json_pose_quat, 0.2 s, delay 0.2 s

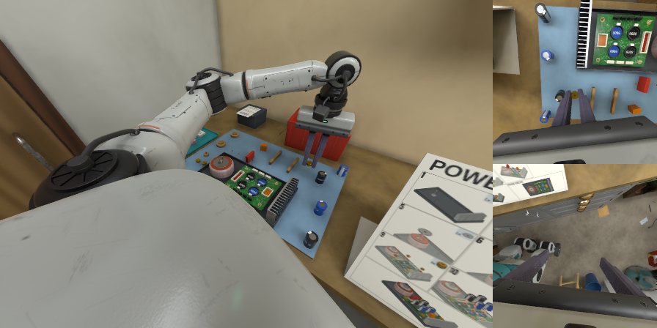R 275 -416 217, 0 0 -100, 0 -100 0, 128. L 494 292 97, 1 -1 -100, -54 84 -1, 16. Base. Head 58 42. Camera 115 71 440, 40 63 -67, 84 -54 0
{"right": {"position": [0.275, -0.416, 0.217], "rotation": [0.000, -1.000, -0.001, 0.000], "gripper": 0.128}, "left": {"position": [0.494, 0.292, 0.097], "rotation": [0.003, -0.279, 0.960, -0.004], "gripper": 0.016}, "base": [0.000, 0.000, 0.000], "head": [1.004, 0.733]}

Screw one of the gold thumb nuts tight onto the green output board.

{"right": {"position": [0.275, -0.416, 0.216]}, "left": {"position": [0.445, 0.305, 0.105], "rotation": [-0.001, -0.425, 0.905, -0.003], "gripper": 0.000}, "head": [1.002, 0.733]}
